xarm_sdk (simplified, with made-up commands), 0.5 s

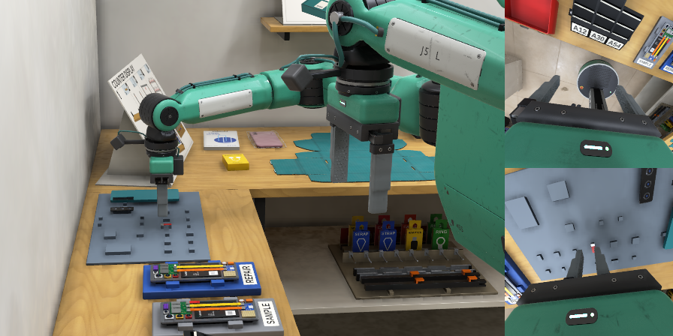R 561 -548 55, 0 0 -100, -18 -98 0, 22. L 449 202 333, 0 0 -100, 0 -100 0, 110. Camera 845 1102 649, -27 -92 -29, -96 28 1
right.set_servo_cartesian([560.5, -548.5, 54.8, 180.0, 0.2, -10.5])
right.set_gripper_position(173)
left.set_servo_cartesian([448.6, 201.9, 332.8, -179.9, 0.1, 0.0])
left.set_gripper_position(850)

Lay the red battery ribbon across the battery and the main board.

right.set_servo_cartesian([559.4, -558.4, 24.6, 179.9, 0.2, -9.7])
left.set_servo_cartesian([448.7, 201.9, 332.8, -180.0, 0.1, 0.0])
